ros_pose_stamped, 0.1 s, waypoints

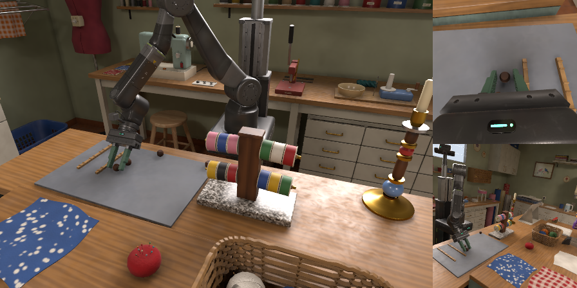R 517 -323 27, 71 -2 -71, -2 -100 0, 35. Base. Camera 1212 255 570, -84 -27 -48, -31 95 0
pose: {position: {x: 0.5170, y: -0.3234, z: 0.0266}, orientation: {x: 0.924, y: -0.010, z: 0.383, w: 0.004}}
gripper: {position: 0.0355}
base: {forward: 0.0000, left: 0.0000, turn_left: 0.000}

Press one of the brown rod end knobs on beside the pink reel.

pose: {position: {x: 0.5171, y: -0.3233, z: 0.0264}, orientation: {x: 0.923, y: -0.012, z: 0.384, w: -0.001}}
gripper: {position: 0.0005}
base: {forward: 0.0000, left: 0.0001, turn_left: 0.001}
